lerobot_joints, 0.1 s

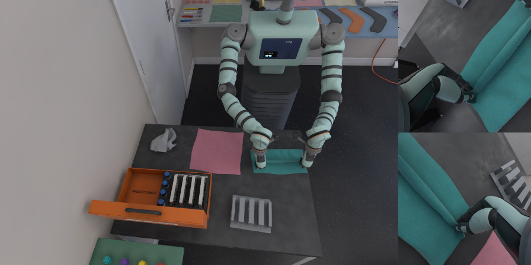R joints 71 20 -48 51 80 -95 57, 607 -83 17, -41 -7 -91, 90 15 -41, 0, tips 12 32 105, 17 41 105, 2 38 105. L joints 57 13 -18 64 60 -115 62, 589 115 20, -40 1 -92, -92 4 40, 0, tips 13 -31 105, 18 -42 105, 6 -40 105. Torso joints 243. Base. Camera 1159 -224 1010, -58 -14 -80, -12 99 -8
{"right_j1.pos": 70.9, "right_j2.pos": 19.7, "right_j3.pos": -47.7, "right_j4.pos": 51.3, "right_j5.pos": 79.7, "right_j6.pos": -94.8, "right_j7.pos": 57.1, "right_grip.pos": 0, "right_thumb_x.pos": 11.8, "right_thumb_y.pos": 31.8, "right_thumb_z.pos": 105.5, "right_index_x.pos": 16.8, "right_index_y.pos": 40.9, "right_index_z.pos": 105.1, "right_middle_x.pos": 2.2, "right_middle_y.pos": 38.2, "right_middle_z.pos": 105.3, "left_j1.pos": 57.0, "left_j2.pos": 12.5, "left_j3.pos": -17.9, "left_j4.pos": 64.2, "left_j5.pos": 60.5, "left_j6.pos": -114.6, "left_j7.pos": 62.1, "left_grip.pos": 0, "left_thumb_x.pos": 12.6, "left_thumb_y.pos": -30.7, "left_thumb_z.pos": 104.9, "left_index_x.pos": 17.5, "left_index_y.pos": -41.9, "left_index_z.pos": 105.2, "left_middle_x.pos": 5.7, "left_middle_y.pos": -39.6, "left_middle_z.pos": 105.4, "t1.pos": 243.2, "forward.pos": 0.0, "left.pos": 0.0, "turn_left.pos": 0.0}

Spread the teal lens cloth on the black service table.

{"right_j1.pos": 71.1, "right_j2.pos": 19.6, "right_j3.pos": -47.6, "right_j4.pos": 51.1, "right_j5.pos": 79.6, "right_j6.pos": -94.9, "right_j7.pos": 57.1, "right_grip.pos": 0, "right_thumb_x.pos": 15.3, "right_thumb_y.pos": 56.4, "right_thumb_z.pos": 94.3, "right_index_x.pos": 16.3, "right_index_y.pos": 26.5, "right_index_z.pos": 98.2, "right_middle_x.pos": 4.5, "right_middle_y.pos": 30.9, "right_middle_z.pos": 101.1, "left_j1.pos": 57.0, "left_j2.pos": 12.5, "left_j3.pos": -17.9, "left_j4.pos": 64.2, "left_j5.pos": 60.4, "left_j6.pos": -114.7, "left_j7.pos": 62.0, "left_grip.pos": 0, "left_thumb_x.pos": 14.6, "left_thumb_y.pos": -52.7, "left_thumb_z.pos": 95.9, "left_index_x.pos": 16.5, "left_index_y.pos": -27.9, "left_index_z.pos": 99.2, "left_middle_x.pos": 4.4, "left_middle_y.pos": -32.8, "left_middle_z.pos": 101.5, "t1.pos": 243.2, "forward.pos": -0.2, "left.pos": 0.1, "turn_left.pos": 0.0}
